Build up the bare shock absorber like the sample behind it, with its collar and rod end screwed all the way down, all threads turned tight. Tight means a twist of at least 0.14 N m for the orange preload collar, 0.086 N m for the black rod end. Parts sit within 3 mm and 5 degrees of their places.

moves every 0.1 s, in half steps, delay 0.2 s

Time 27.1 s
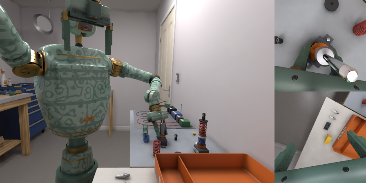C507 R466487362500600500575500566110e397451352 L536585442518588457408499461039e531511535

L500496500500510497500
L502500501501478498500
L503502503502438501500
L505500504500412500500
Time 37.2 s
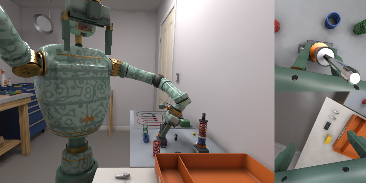C507 R466487361500600501575500566110e397450352 L533585444454588511521499598039e537515505

L505500504498612499500
L505500504500614500500e490514458
L506500502500614500500
L507500501500614500500
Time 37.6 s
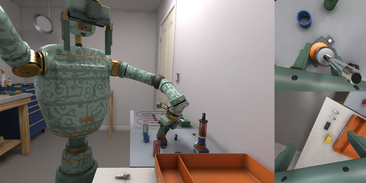C507 R466487361500600501575500566110e397450352 L534585445478588542588500548039e535517492

L507500501500612500500
L507500498500612500500e494530521
L507500498502612501500
L505500497502612501500
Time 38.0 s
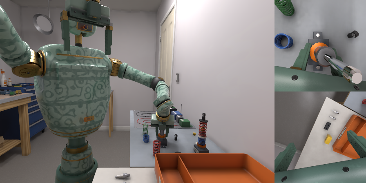C507 R466487361500600501575500566110e397451352 L535585445517588544593500464039e534521492

L504500495500612500500
L504498495501610498500
L502498494503610500500
L499498494503610500500
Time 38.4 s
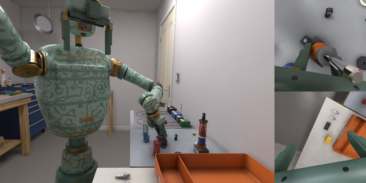C507 R466487362500600501575500566110e397451352 L536585444544589515533499406039e531529506

L499498494503612500500
L497498495503612500500
L494498495503610500500
L494498495502604501500
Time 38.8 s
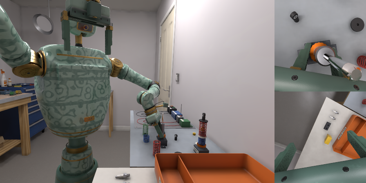C507 R466487362500600501575500566110e397451352 L536585443541588476451500413039e530525526

L493498497502596501500e500448544
L493498499500578500500
L496498499500552500515
L496498499500528500500
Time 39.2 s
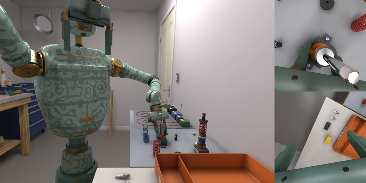C507 R466487361500600501575500566110e397451352 L536585442515588455406500467039e530515536

L497498500500510500500
hold
hold
L502500501500476500500
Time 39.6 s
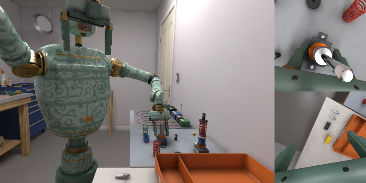C507 R466487361500600501575500566110e397451352 L535585442509588454402500479054e530514537

L502500501500438500500
L503498503500412500500
L506498502500398500500e502550450
L506500502500392500500
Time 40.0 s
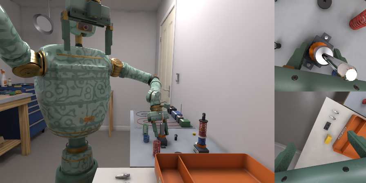C507 R466487361500600500575500566110e397451352 L536585443530589464424499435054e530517534

L503500505500390500500
L503498505501388498500
L501498506501386498500
L499500504501386498500
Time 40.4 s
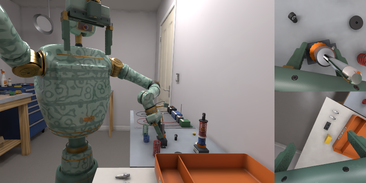C507 R466487361500600500575500566110e397450352 L537585444545589494487499401054e530529517

L498500506500386500500e511488411
L498498506500388500500
L496498505500388500500
L495498503500386500500
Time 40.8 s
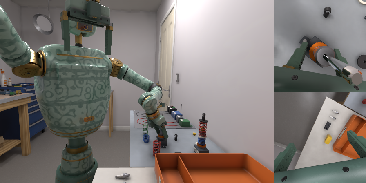C507 R466487361500600500575500566110e397451352 L536585445535589531567500425054e532527499

L495498503500386500500
L493500502499388502500
L492500501499388502500e506484499
L493498499499388502500
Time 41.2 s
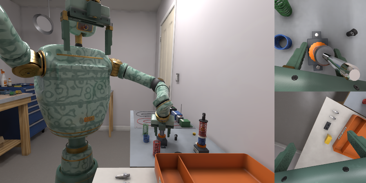C507 R466487361500600500575500566110e397450352 L535585445494588547599500513054e534519490

L494498498498388499500e505498532
L494500498498388499500
L494500498499390502500
L497500497499390502500
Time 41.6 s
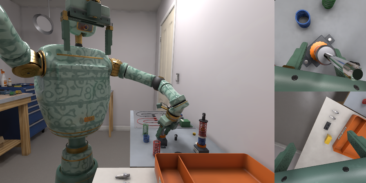C507 R466487361500600501575500566110e397450352 L534585444464588530563500578054e535518496

L498500496498388499500
L498498496498404499500
L498498499499436502500
L498498499499466502481
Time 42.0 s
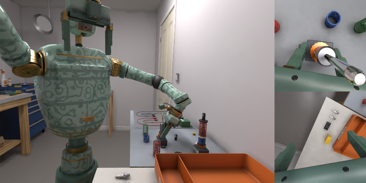C507 R466487361500600501575500566110e397451352 L534585443453588494487500599054e536517513

L498500499500486500500
hold
hold
hold
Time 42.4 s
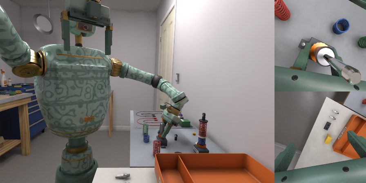C507 R466487361500600501575500566110e397450352 L534585443454588487471499596039e535516517

L500500500498502499495
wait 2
L500502503500540500500
L501502506501582498500
L501502506501602498500
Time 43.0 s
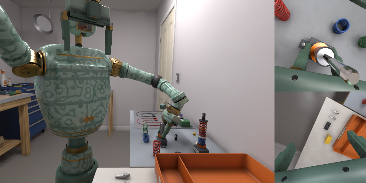C507 R466487361500600500575500566110e397450352 L534585443454588488475500597039e535517514

L502502504498610499500
L503502505498612499500
L505502504498612499500
L507502503500614500500
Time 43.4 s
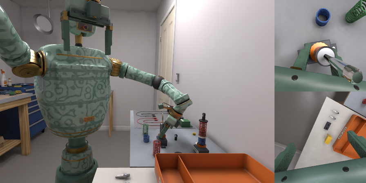C507 R466487361500600500575500566110e397450352 L534585444459588524551500586039e535517497

L507502503500614500500e490518471
L507502501500614500500e489524491
L508502499500614500500
L508502499500614500500
